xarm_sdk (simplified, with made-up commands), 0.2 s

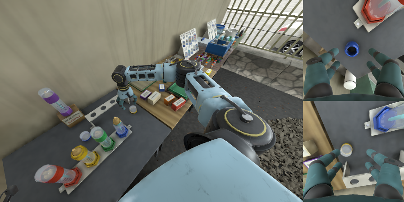R 530 -194 131, 0 1 -100, 5 100 1, 60, tips 18 -38 131, 19 38 131, -19 38 131, -19 -38 132. L 316 331 99, 0 0 -100, -48 -88 0, 68, tips 18 42 131, 19 -42 131, -19 -42 131, -19 42 131. Base. Camera 113 -48 635, 51 -42 -76, -63 -78 0
right.set_servo_cartesian([529.5, -194.0, 130.9, 179.7, 0.1, 177.0])
right.set_gripper_position(453)
right.move_thumb(18.4, -37.9, 131.3)
right.move_index(18.6, 37.9, 131.1)
right.move_middle(-18.6, 38.1, 131.3)
right.move_ring(-18.6, -38.2, 131.6)
left.set_servo_cartesian([316.3, 330.8, 98.6, 179.8, 0.0, -28.8])
left.set_gripper_position(518)
left.move_thumb(18.2, 42.3, 131.1)
left.move_index(18.6, -41.9, 131.1)
left.move_middle(-18.6, -42.2, 130.8)
left.move_ring(-18.6, 42.3, 131.3)
base.move(0.0, 0.0, 0.0)

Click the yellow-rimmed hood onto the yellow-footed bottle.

right.set_servo_cartesian([545.7, -222.5, 87.3, 179.7, 0.1, 177.0])
right.set_gripper_position(456)
right.move_thumb(18.4, -38.1, 131.3)
right.move_index(18.6, 38.0, 131.1)
right.move_middle(-18.6, 38.2, 131.3)
right.move_ring(-18.6, -38.4, 131.5)
left.set_servo_cartesian([309.5, 339.1, 68.0, 180.2, -0.1, -21.8])
left.move_thumb(18.3, 42.8, 131.0)
left.move_index(18.6, -41.6, 131.1)
left.move_middle(-18.6, -42.6, 131.5)
left.move_ring(-18.6, 42.2, 131.4)
